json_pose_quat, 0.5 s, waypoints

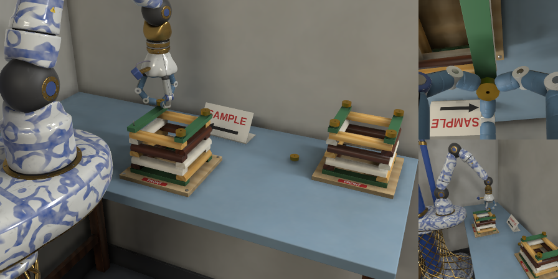R 439 15 947, -1 0 -100, 42 91 0, 19, tips 0 -18 131, 15 8 131, -15 8 132. Base. Camera -430 -826 1463, 70 55 -46, 61 -79 0
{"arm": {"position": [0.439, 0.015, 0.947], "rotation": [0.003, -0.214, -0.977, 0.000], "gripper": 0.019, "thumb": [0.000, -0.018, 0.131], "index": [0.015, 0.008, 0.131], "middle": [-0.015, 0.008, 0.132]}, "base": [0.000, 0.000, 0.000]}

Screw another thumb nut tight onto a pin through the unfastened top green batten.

{"arm": {"position": [0.439, 0.015, 0.946], "rotation": [0.000, -0.728, -0.685, -0.002], "gripper": 0.004, "thumb": [0.000, -0.013, 0.129], "index": [0.007, 0.005, 0.127], "middle": [-0.008, 0.003, 0.128]}}
